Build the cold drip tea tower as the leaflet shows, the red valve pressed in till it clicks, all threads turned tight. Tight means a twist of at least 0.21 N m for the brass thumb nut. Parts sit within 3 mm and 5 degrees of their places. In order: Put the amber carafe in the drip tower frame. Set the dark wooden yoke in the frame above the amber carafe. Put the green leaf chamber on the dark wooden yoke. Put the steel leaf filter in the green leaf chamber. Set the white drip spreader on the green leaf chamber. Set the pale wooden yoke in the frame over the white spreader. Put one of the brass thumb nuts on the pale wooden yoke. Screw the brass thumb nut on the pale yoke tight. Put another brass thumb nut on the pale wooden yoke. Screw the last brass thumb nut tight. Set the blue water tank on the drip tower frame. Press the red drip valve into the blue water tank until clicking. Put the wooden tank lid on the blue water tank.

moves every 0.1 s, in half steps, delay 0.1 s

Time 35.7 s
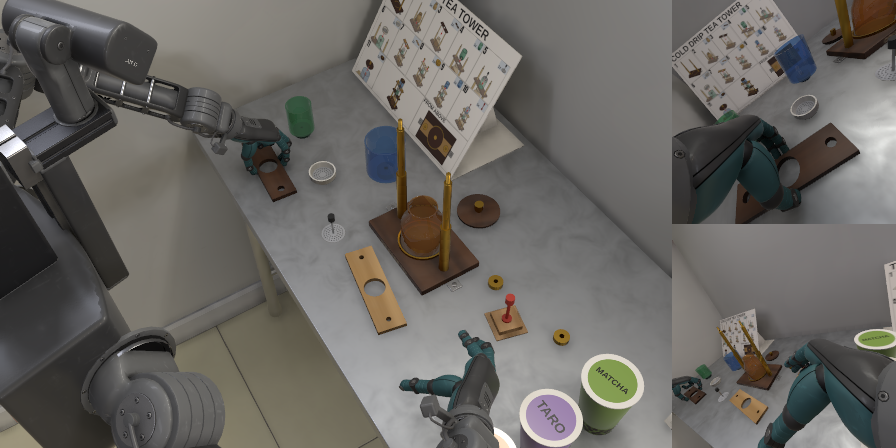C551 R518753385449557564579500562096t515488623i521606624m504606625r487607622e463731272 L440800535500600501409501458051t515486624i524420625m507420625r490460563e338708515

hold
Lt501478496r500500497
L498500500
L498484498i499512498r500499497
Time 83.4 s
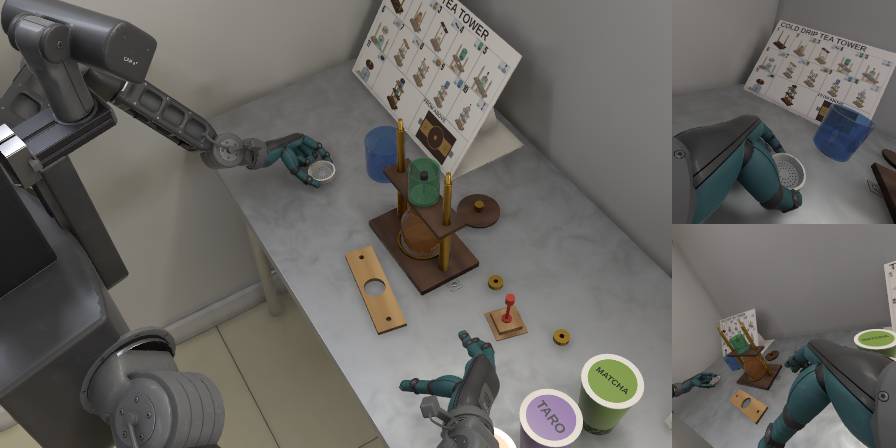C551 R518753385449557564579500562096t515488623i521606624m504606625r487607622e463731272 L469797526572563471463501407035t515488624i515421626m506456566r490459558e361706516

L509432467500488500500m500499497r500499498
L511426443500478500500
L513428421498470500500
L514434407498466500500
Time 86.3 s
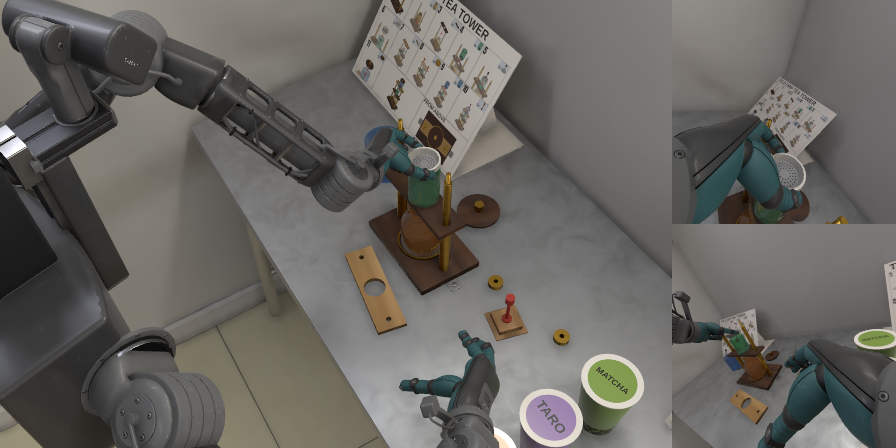C551 R518753385449557564579500562096t515488623i521606624m504606625r487607622e463731272 L519742477576562518523500403035t515488624i515421626m506455563r490458556e418661458

L498506500e501506508
L500510500e503512514
L500512500e505516514
L500512500e503514512
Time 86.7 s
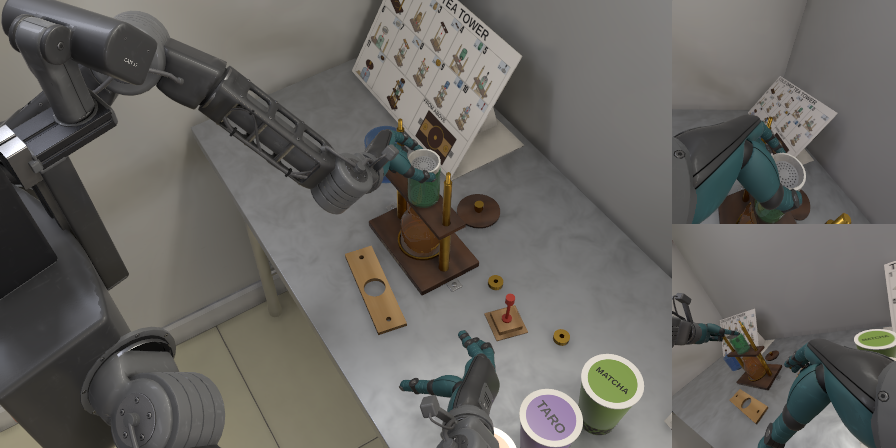C551 R518754385449557564579500562096t515488623i521606624m504606625r487607622e463731272 L519743477576562518523500403035t515488624i515421626m506455563r490458556e418663460

L500512498e503514512
L500512500e503514512
L500510500e503512510
hold
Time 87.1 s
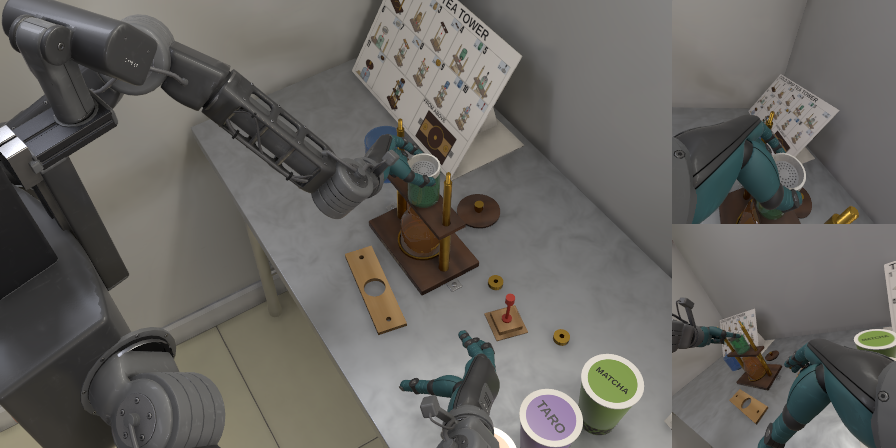C551 R518754385449557564579500562096t515488623i521606624m504606625r487607622e463731272 L519745477576562518523500403035t516488624i515421626m506455563r490458556e418665462

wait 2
Lt500493499i500507499r500499500
Lt500499500i500501500r500499500
Lt500502500i500498500r500501500
Lt500504500i500496500r500501500e499504506
L500502500t500507500i500491500m500500502r500501502
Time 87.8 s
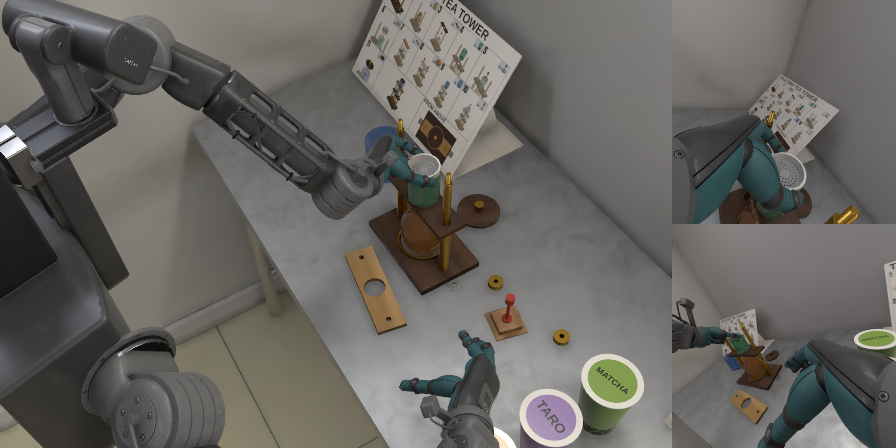C551 R518754385449557564579500562096t515488623i521606624m504606625r487607622e463731272 L519746477576562518523500403038t516490624i516419626m506455563r490458556e418666463

Lt499507500i500491500m500501506r500501505
Lt499503500i500494500r500502506
Lm500500506r500501506
Lm500500506r500500505
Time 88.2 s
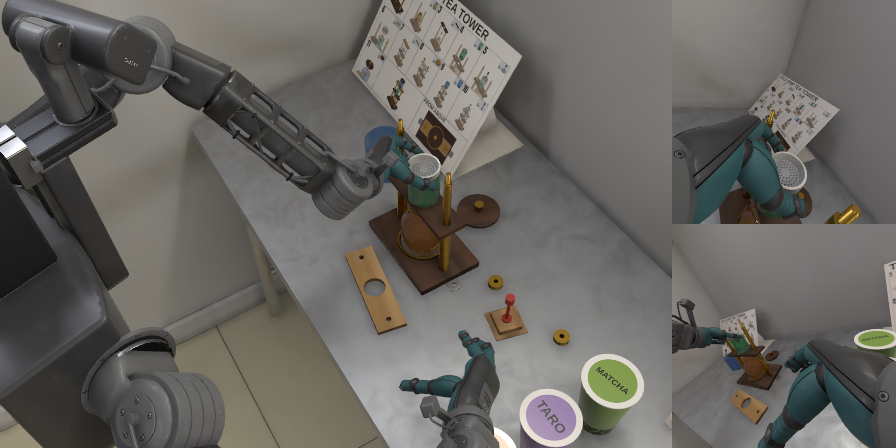C551 R518753385449557564579500562096t515488623i521606624m504606625r487607622e463731272 L519746477576562518523500403048t515496624i515410626m506456568r490460561e418667464

hold
Li500501500r500500502
Lm500500501
L498494500m500500501
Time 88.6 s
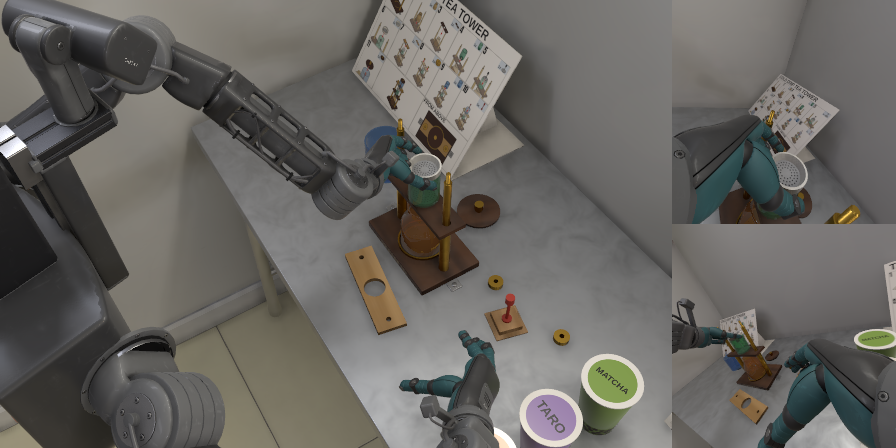C551 R518753385449557564579500562096t515488623i521606624m504606625r487607622e463731272 L519746477576562518523500403047t515496624i516411626m506456573r490460566e418667464

L490482497
L482468496e484470497
L478460496e479460490
L476458494e477458486
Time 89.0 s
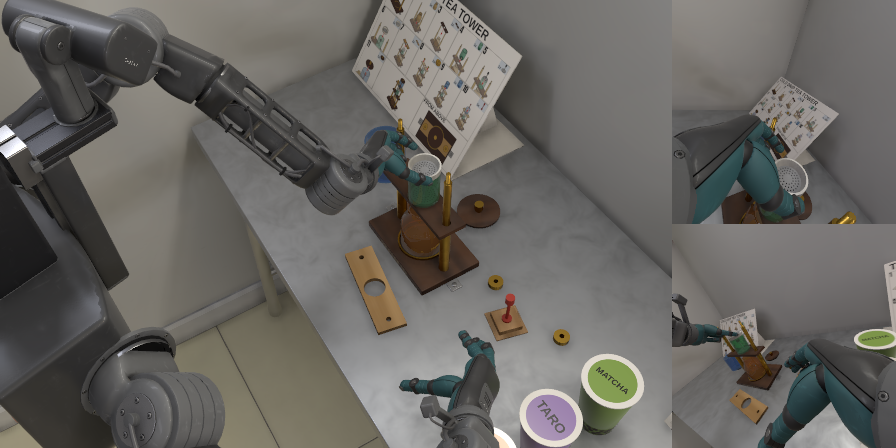C551 R518754385449557564579500562096t515488623i521606624m504606625r487607622e463731272 L517741476576562518523500403047t515496624i516411626m506456574r490460566e416663464

L476458494e475456484
L478456494e476456478
L478458496e477454470
L482466494e479462470
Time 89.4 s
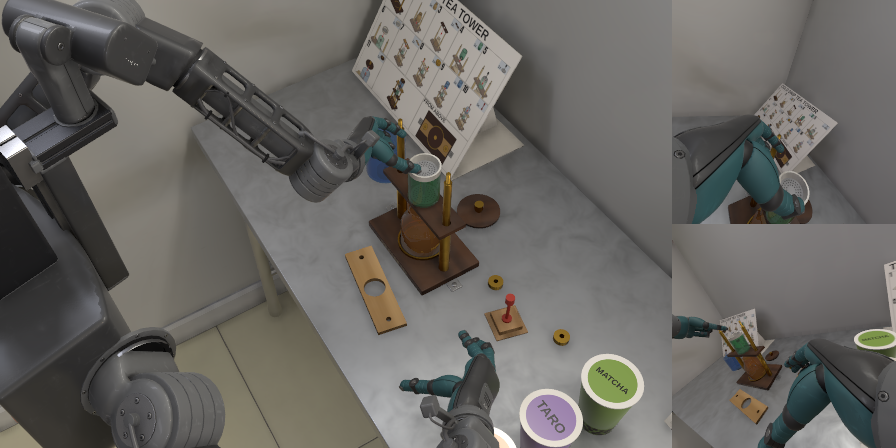C551 R518753385449557564579500562096t515488623i521606624m504606625r487607622e463731272 L512732475576562518523500403047t515496624i516411626m506456574r490460566e411654460

L490480497
hold
L500500500
hold
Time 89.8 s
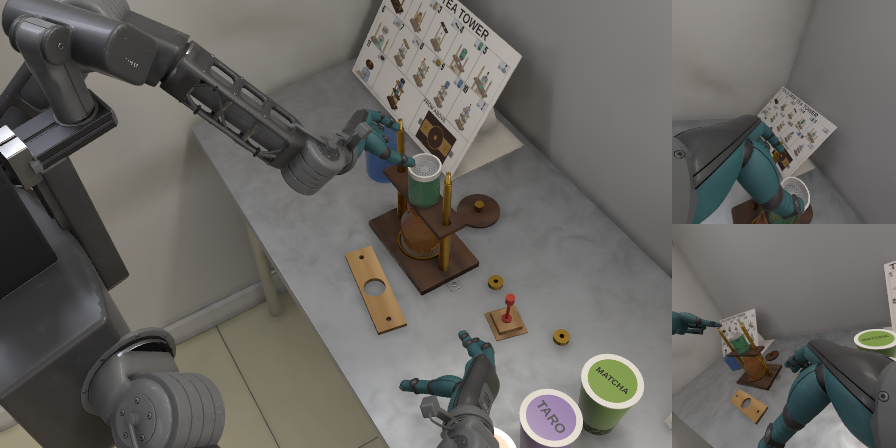C551 R518753385449557564579500562096t515488623i521606624m504606625r487607622e463731272 L510728474576562518523500403047t515496624i516411626m506456574r490460566e408649457

hold
L500500500
hold
Ri501500500m501500500r500484501
Ri502500500r500456492
Ri502500500m502500500r502438465
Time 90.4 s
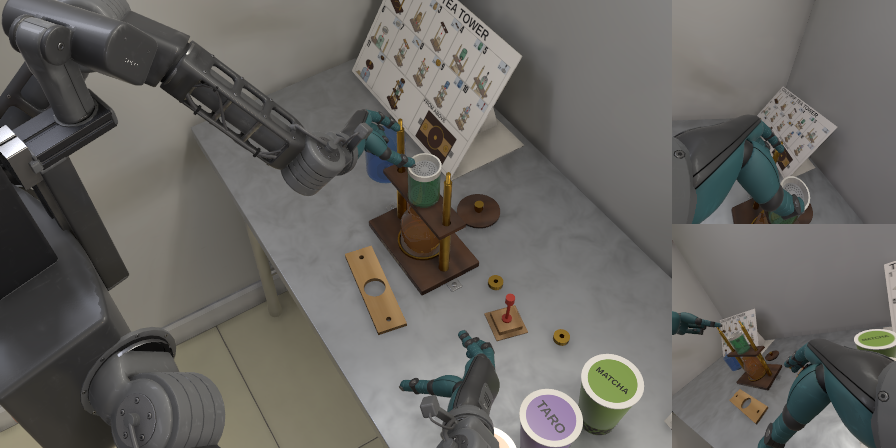C551 R518754385449557564579500562096t515488623i522605624m505606625r487586622e463731272 L510728474576562518523500403047t515496624i516411626m506456574r490460566e408649457

Rr503453448
Rr502479458
hold
Rr500499493
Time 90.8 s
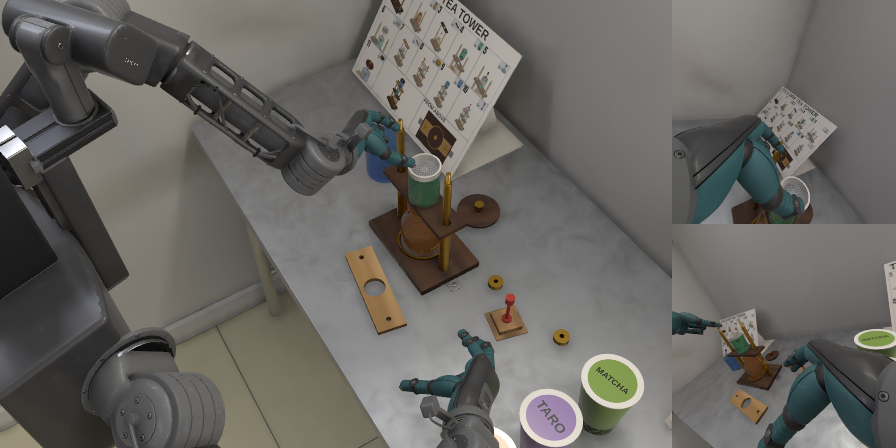C551 R518753385449557564579500562096t515488623i523606624m506606625r490540572e463731272 L510728474576562518523500403047t515496624i516411626m506456574r490460566e408649457

R500500502t500503501i501496501m500496500r500501496 L498500500
R496502518494500495500t500512501i501486501m500488500 L480492498e486492517
R492502539485500489500i500487501m500488500 L454484498e466488545
R488504561477500484500t500508500i500496500m500490500 L428488500500500498500e449490572
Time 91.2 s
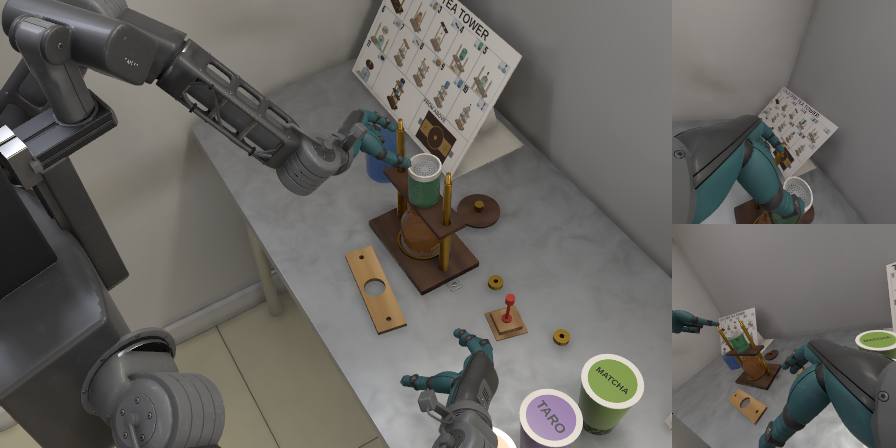C551 R518754387451561563579500562087t515495625i524595626m506598625r490540566e464730272 L507727474576562518523500403047t515496624i516411626m506456574r490460566e407648458

R487506577472500479500t500504500i500498500e592416526 L407504502e444502587
R482510585470500479500t500505501i500497500m500498500r500500499e606404546 L400518499500500498500e445518593
R478516586470498479500t500502500i500499500r501500500e609418566 L400526499e450524584
R478526588470500479500t500505500i499500500m500497500r500500499 L400532497500498500500e459514557
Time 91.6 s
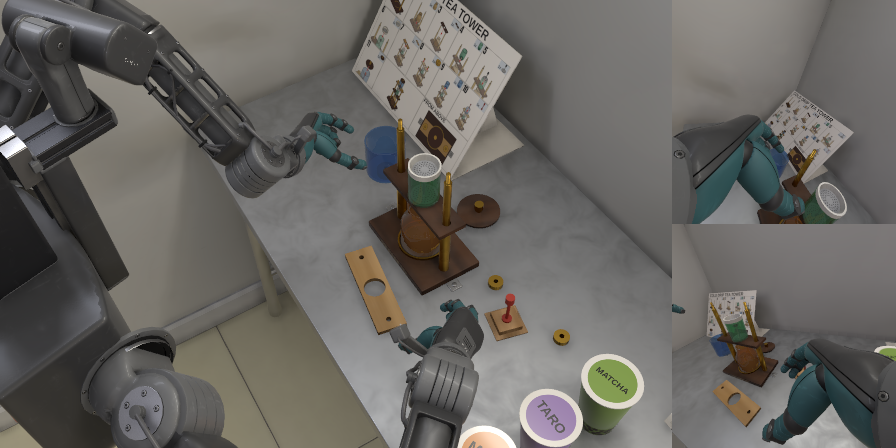C551 R515757403460579547578502562074t515503625i524591626m506592625r490540566e482714278 L487729474577561518523500403047t515496624i516411626m506456574r490460566e396648475

R478534588468502481500t500499500i500501500m500499500r500499500 L402536495498496504500e465520549
R476544588467506483500r499500500 L421538491497492508500e483524537
R472550588468508481500t500498500m500501500 L441536487495488512500e503518516
R464552587470514481500 L465532493495486512500e514512501
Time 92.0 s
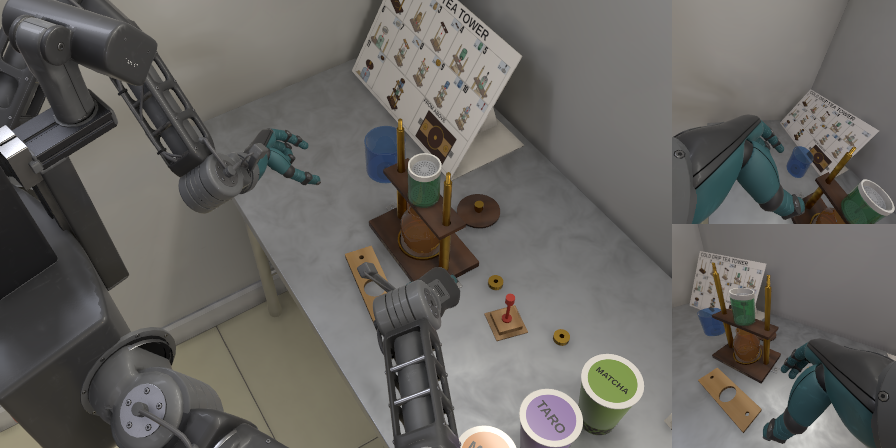C551 R510767423474593525581507559074t515502625i524592626m506591625r489540566e509697308 L467737473573565521528499404047t515496624i516411626m506456574r490460566e389653487

R460548585474520482500r501500500 L484530503497488512500
R454542582478522482500 L490530527499496508500
R451538578478524480500 L487532551500504502500
R451546576480524480500 L477534576503510494500
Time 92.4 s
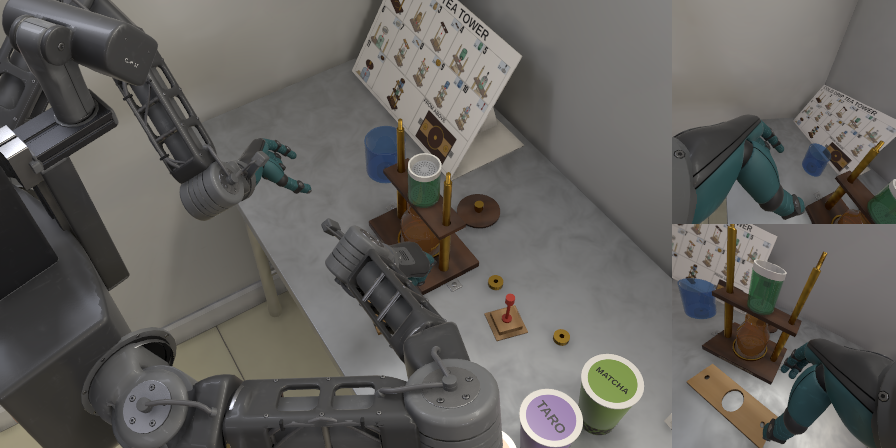C551 R503776440490599509590505544074t515503625i524592626m506591625r490540566e517693346 L464744478569569523532500405047t515496624i516411626m506456574r490460566e389656489

R454554570482524482500 L470536590503516488500
R463558549487518487500 L468536593503520486500
R477554528493510491500 L468534591503520486500e412536560
R491536509 L473528576503518486500e401564569
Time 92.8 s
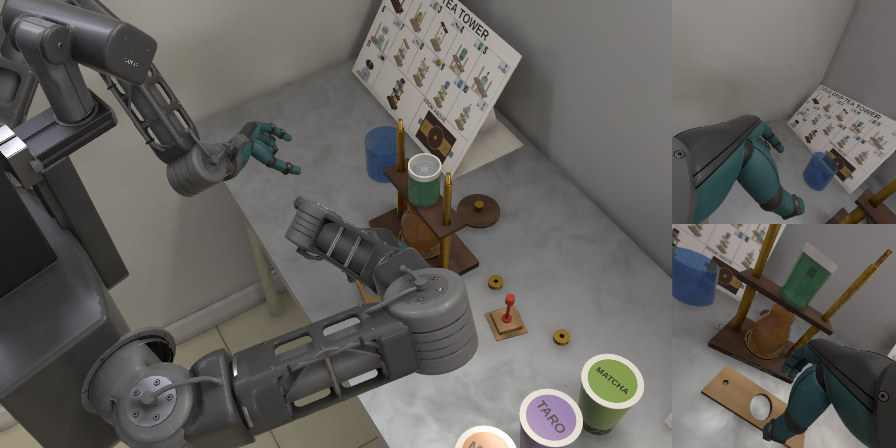C551 R496788451500600500595500531074t515502625i524592626m506591625r490540566e513699372 L459751498577562515519500402047t515496624i516411626m506456574r490460566e374661501

R498514502 L479524558503514488500e402578563
L487514535e432556538
L495504514e471522513
L500500502500500498500e494502503
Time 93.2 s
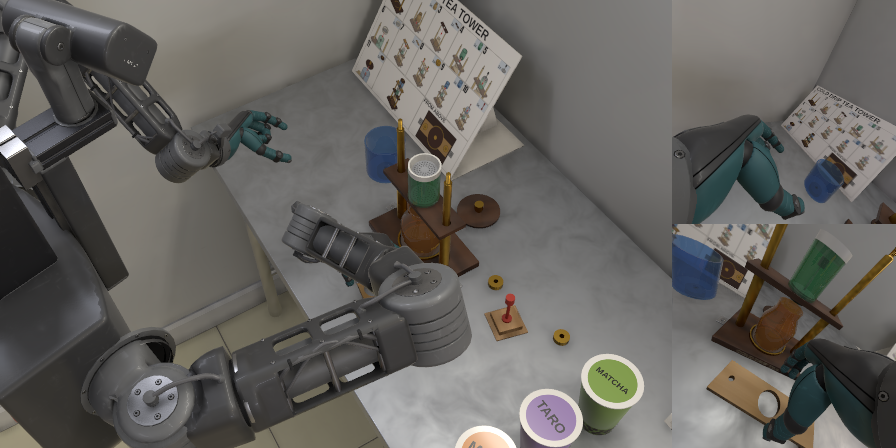C551 R495790451501600500595500531074t515502625i524592626m506591625r490540566e512700373 L456754506581558511513500401047t515496624i516411626m506456574r490460566e360672509

R502500500
L500500500
Rt500502500i500498500m500498500
R502512500t500503500i500499500
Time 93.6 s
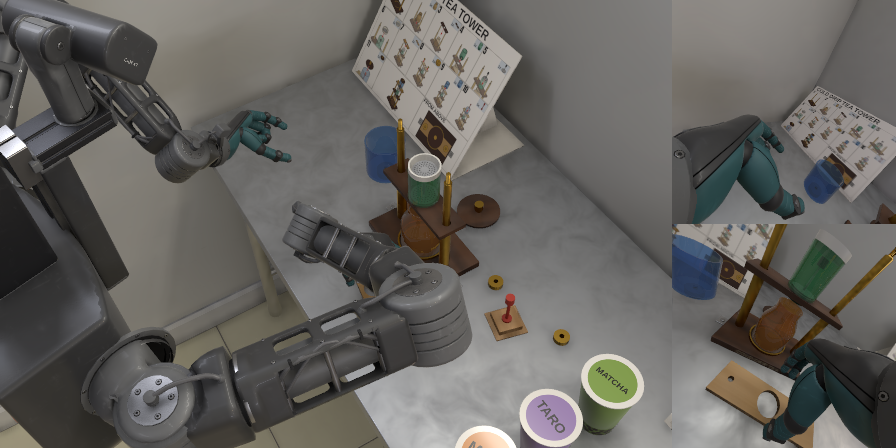C551 R495790451501600500595500531073t515503625i524591626m506591625r490540566e512700373 L456754506581557511513500401047t515496624i516411626m506456574r490460566e361672509

R502528500t500501500
R500540498t500505500i500498500m500497500
R500542500t500501500i500499500m500499500
R500538500t500505500i500498500m500497500
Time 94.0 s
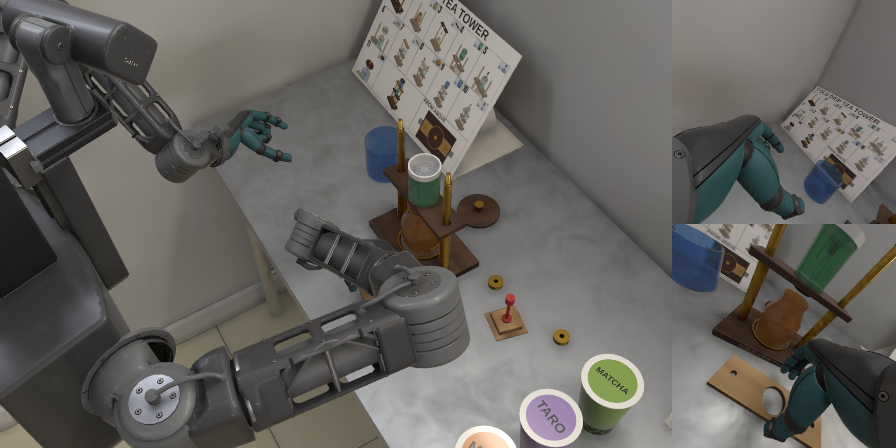C551 R496796451500600500595500531068t515506625i524590626m506588625r490540566e512703375 L456754506581557511513500401047t515496624i516411626m506456574r490460566e361672509

R500528500t500498500m500501500
R500516500
R500506500
hold
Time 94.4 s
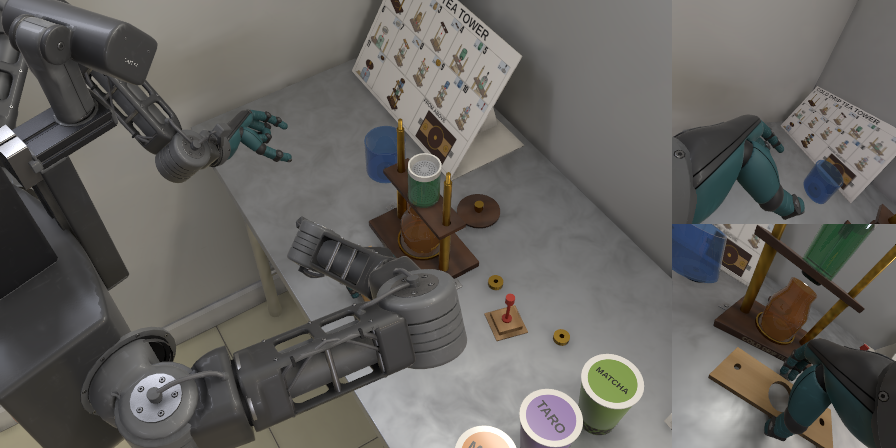C551 R496801452501600500595499531067t515506625i524589626m506587625r490540566e512706376 L456754506581557511513500401047t515496624i516411626m506456574r490460566e361672509

hold
R498504498m501503501
Rt500498500
hold
Rt500498499m501503500
hold
Rm500504500
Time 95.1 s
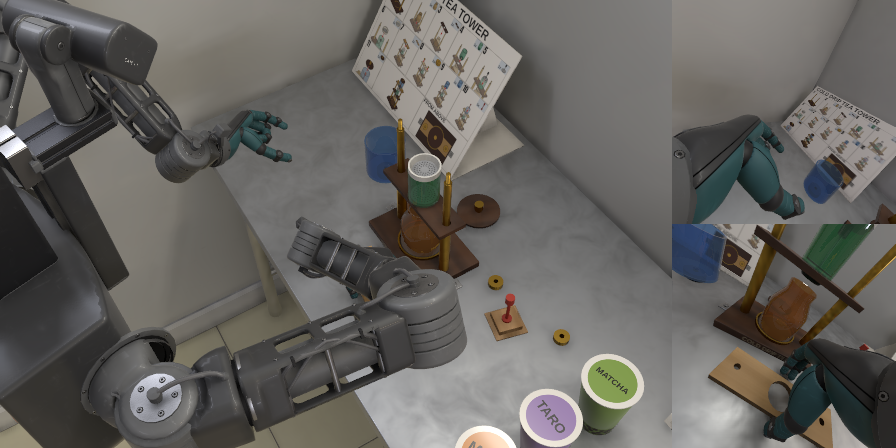C551 R496801451501600500595499531068t515505625i524589626m506587625r490540566e512706376 L456754506581557511513500401047t515496624i516411626m506456574r490460566e361672509

R498502500t500506500i500496500m500496501
hold
Rt500507501i500496500
Rt500506501i500496500m500495500
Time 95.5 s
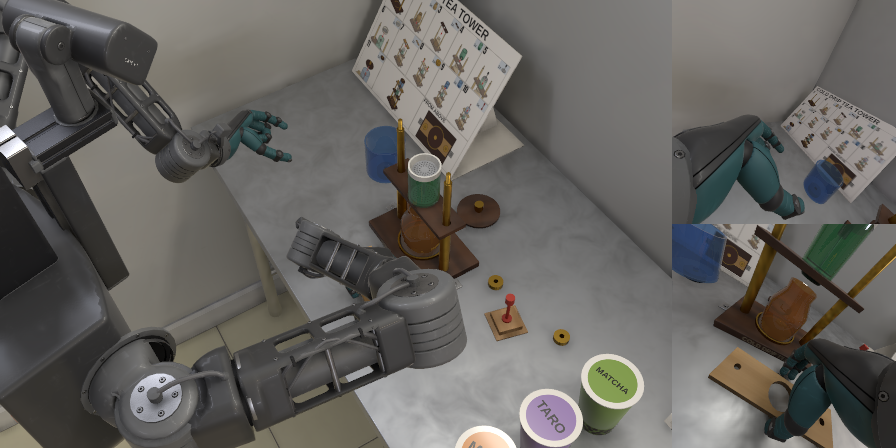C551 R496800451501600500595499531064t515508624i524586626m507587625r490540566e511706376 L456754506581557511513500401047t515496624i516411626m506456574r490460566e361672509

Rt500505500i500496500m500495500
Ri500496500m500495500
Ri500495500m500495500
Rt500498500i500500499m500495500
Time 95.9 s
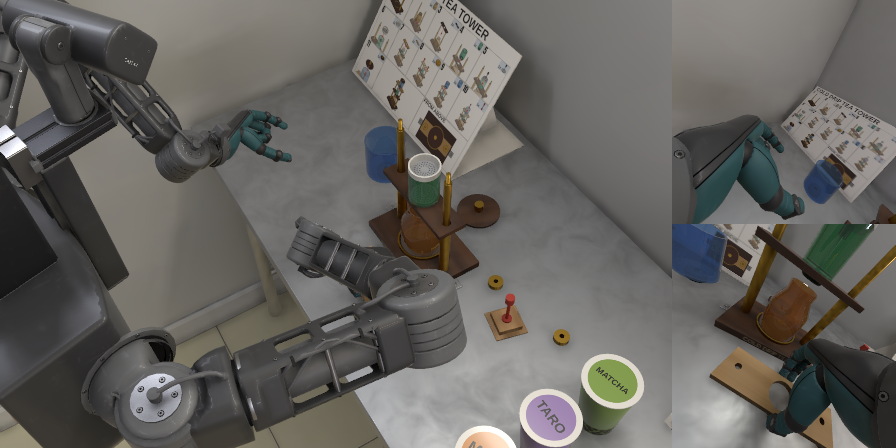C551 R496800452501600500595499531055t515513624i524582626m507582625r490540566e511706376 L456754506581557511513500401047t515496624i516411626m506456574r490460566e361672509

Rm500495500
Rt500504500i500498500m500499500
Rt501514499i500494500m500496499r500500498
Rt501522497i499490499m499492498r500500497
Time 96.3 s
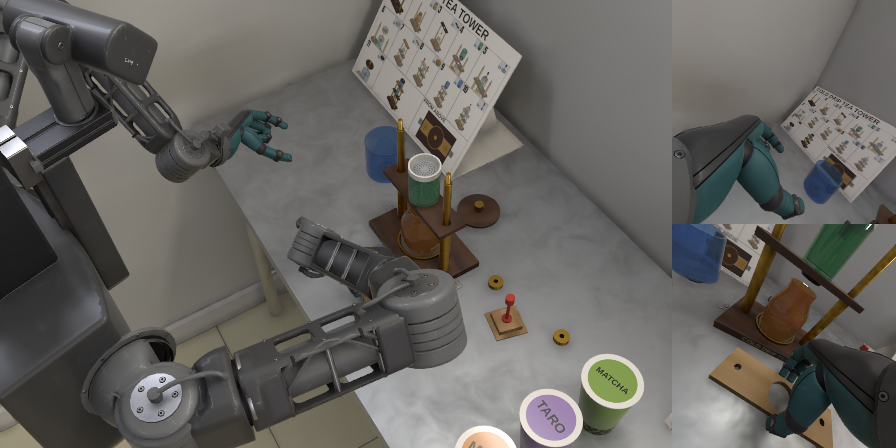C551 R496800452501600500595499531055t515511624i524581625m507580625r490540566e511706376 L456754506581557511513500401047t515496624i516411626m506456574r490460566e361672509

Rt501523496i499489499m499490498
Rt502523496i499488499m499489498r500500497
Rm500489498r500500497
hold
